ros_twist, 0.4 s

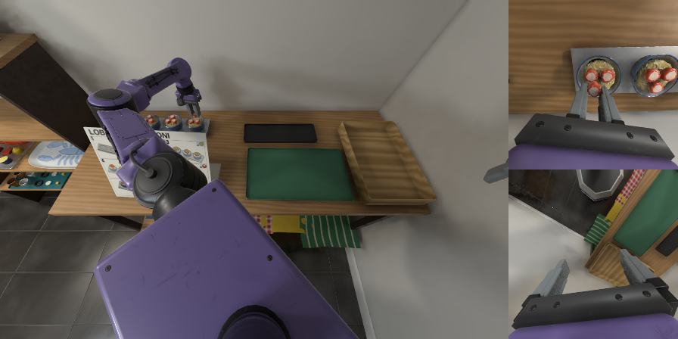R 467 -160 1278, 0 0 -100, 0 100 0, 94. L 312 741 923, 0 -1 -100, -59 81 0, 23. Base. Head 49 60. Camera 94 51 1514, 33 37 -87, 75 -66 0

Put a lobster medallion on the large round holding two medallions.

right_twist: {linear: {x: 0.000, y: 0.000, z: 0.000}, angular: {x: 0.00, y: 0.00, z: 0.00}}
right_gripper: {position: 0.094}
left_twist: {linear: {x: -0.006, y: 0.014, z: -0.010}, angular: {x: 0.00, y: 0.00, z: 0.05}}
left_gripper: {position: 0.018}
cmd_vel: {linear: {x: 0.000, y: 0.000}, angular: {z: 0.000}}
head: {pan: 0.00, tilt: 0.00}
